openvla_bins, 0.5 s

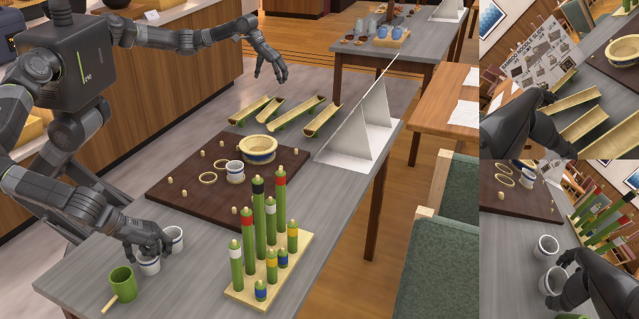R -228 238 1049, 6 84 54, 97 -19 18, 64, tips 15 7 125, 24 86 125, 6 85 125, -10 40 66, -21 39 60. L 114 -320 1641, 6 84 54, -80 -28 53, 96, tips 15 12 123, 21 -106 124, 4 -106 125, -13 -107 122, -28 -104 102. Base. Camera 801, -6 -84 -54

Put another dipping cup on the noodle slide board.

128 128 128 128 128 128 123 128 134 128 128 121 128 128 121 128 128 128 128 128 128 128 128 128 128 128 128 128 255 128 128 128 128 128 128 128 128 128 128 128 128 128 128 128 128 128 128
